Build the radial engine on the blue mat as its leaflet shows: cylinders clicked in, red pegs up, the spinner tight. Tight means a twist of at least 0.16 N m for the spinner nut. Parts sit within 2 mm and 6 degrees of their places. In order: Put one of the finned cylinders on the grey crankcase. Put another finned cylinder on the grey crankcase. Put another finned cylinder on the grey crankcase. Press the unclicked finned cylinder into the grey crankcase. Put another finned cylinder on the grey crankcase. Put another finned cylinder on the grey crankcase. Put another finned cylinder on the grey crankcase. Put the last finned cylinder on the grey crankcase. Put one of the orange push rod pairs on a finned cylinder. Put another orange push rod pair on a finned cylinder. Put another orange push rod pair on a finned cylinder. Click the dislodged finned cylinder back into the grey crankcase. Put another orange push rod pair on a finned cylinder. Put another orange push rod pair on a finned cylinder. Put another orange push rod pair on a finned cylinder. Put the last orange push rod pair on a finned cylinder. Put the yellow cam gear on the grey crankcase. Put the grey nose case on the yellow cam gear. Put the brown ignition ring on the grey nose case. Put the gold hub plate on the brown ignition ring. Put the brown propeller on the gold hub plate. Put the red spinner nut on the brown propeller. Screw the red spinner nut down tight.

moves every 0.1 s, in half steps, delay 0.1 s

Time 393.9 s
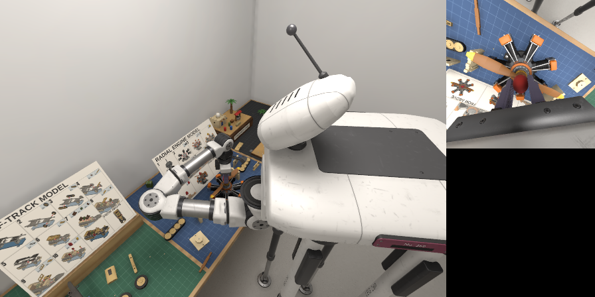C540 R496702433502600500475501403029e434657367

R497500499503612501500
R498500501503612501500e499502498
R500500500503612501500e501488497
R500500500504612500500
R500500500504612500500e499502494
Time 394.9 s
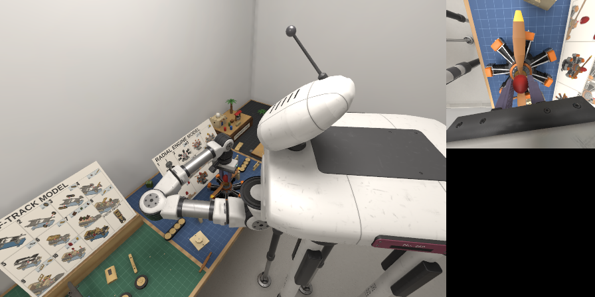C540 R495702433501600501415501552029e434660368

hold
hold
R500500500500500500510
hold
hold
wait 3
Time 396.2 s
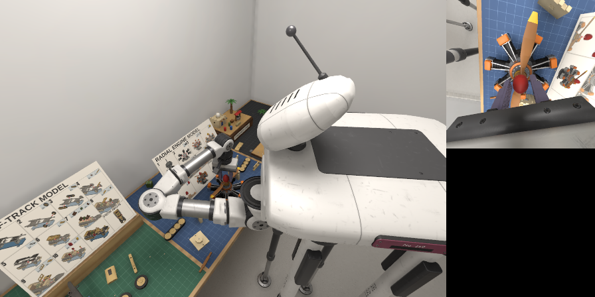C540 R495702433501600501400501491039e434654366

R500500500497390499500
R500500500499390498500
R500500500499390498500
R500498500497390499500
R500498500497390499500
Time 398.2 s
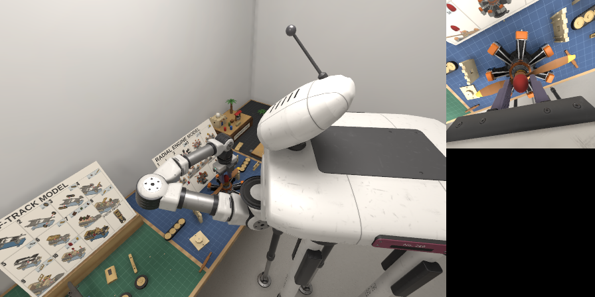C540 R495701433501600501558499581039e438634362

R500500500497390499500e500502500
R500500500500390500500
R500500500498390501500e515458495
R502498499497414499500
R500500500499458498500
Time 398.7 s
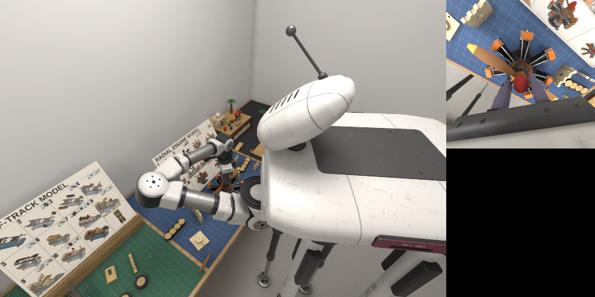C540 R496701433501600501457500590039e441628361

hold
R500500500
R500500500500502500494
hold
R500500500
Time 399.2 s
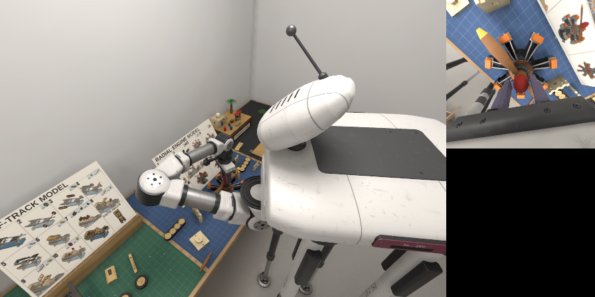C540 R495701433502600501453500588039e441628361

hold
R500500500501500502494
hold
R500500500500500500494
hold
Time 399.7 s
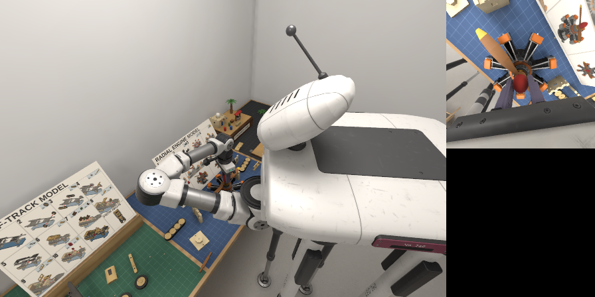C540 R495701433501600501453499588029e441627361

R500500500500524500500
R500500500500568500500
R500500500503600501500
R500500500503610501500e481552507
R500500500503610501500
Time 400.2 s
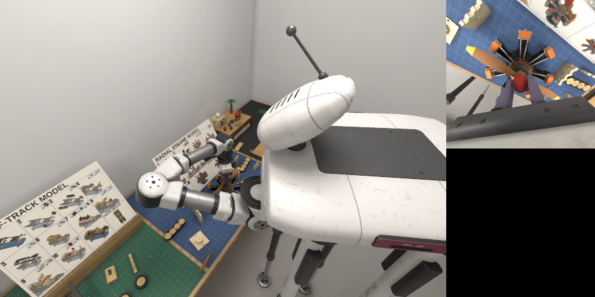C540 R495701433501600501505499600029e438635362

R500500500503610501500
R500500500503612501500
R500500500503612501500e488550506
R500500500504612500500
R500500500504612498500
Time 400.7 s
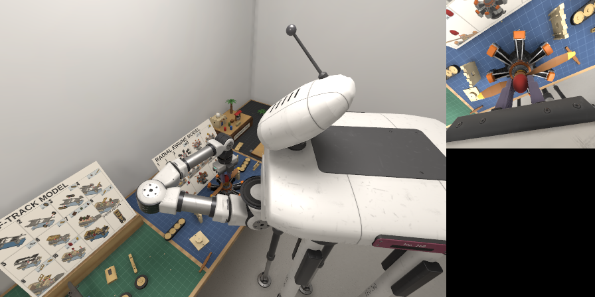C540 R495702433501600500589499546029e435647365

R500500500502610499500
R500500500502610499500
R500500500502612499500
R500500500502612499500e497540508
R500500500502610499500e497516499
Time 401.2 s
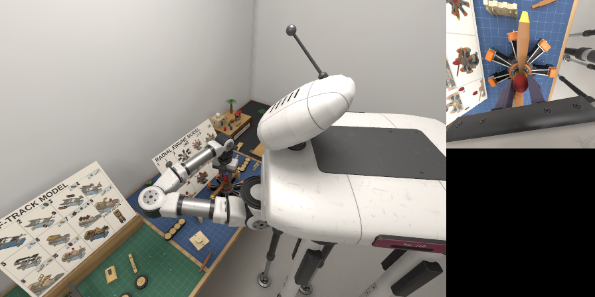C540 R495702433501600500585500447029e434656367

R500500500502610499500e500496496
R500500500503612501500
R500500500503612501500e498502496
R500500500503612501500e501492497
R500500500503612501500
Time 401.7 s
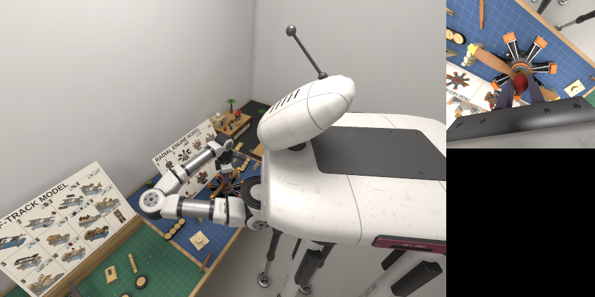C540 R495702433501600500487500401029e434656367

R500500500503612501500e498502496
R500500500503612501500e500492496
R500500500504610500500
R500500500504610498500e501500493
R499500498502612499500e498496492
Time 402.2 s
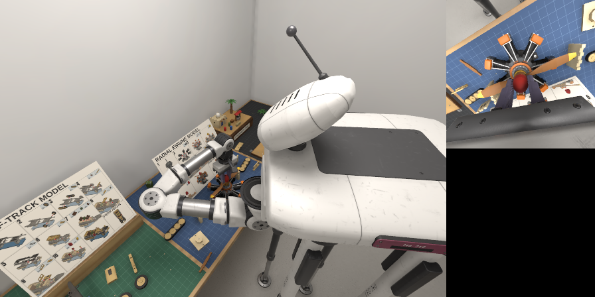C540 R495702433501600500412501452029e434656367

R499500498502612499500
R499500498502612499500
R499500498502612499500
R499500498502586499500
R499500498502542499500
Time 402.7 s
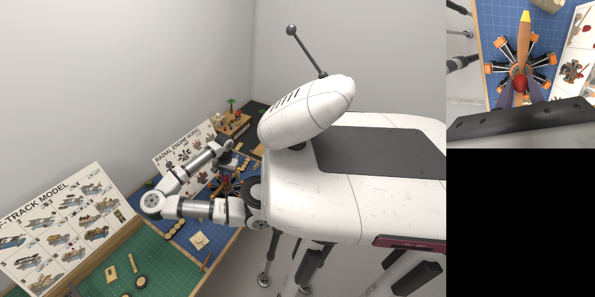C540 R495702433501600500413501550029e434662369

hold
hold
R499500498500498500510
hold
hold
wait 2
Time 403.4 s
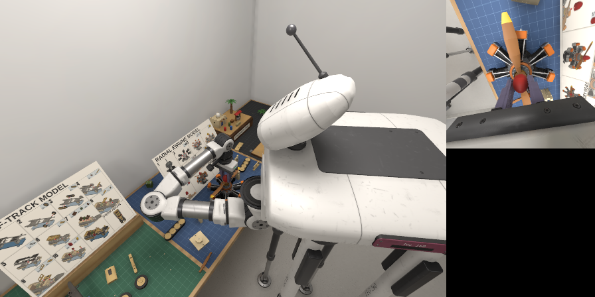C540 R496702433501600501419500559029e434663368

hold
hold
hold
R500500500500492500500
R500500500500454500500
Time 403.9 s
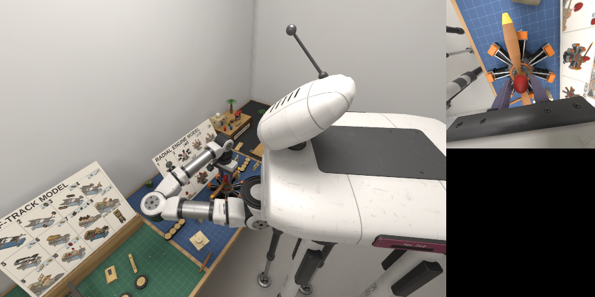C540 R495702433501600501418500557039e434662368

R500500500499412498500
R500500500499394498500
R500500500497390499500
R500500500497388499500
R500498500499388498500
